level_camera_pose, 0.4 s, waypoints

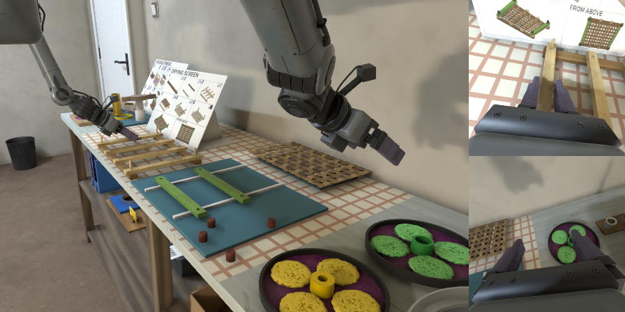R 264 210 638, 74 57 36, 44 0 -90, 94. L -401 385 1328, 64 63 44, 56 1 -83, 31. Base. Camera 418, 0 33 94, 100 0 0
R566552409574557536544500410094 L400596582564563544556501417031 B500500500

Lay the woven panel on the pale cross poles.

R566553412574557536544500410054 L401592581564563544556501417031
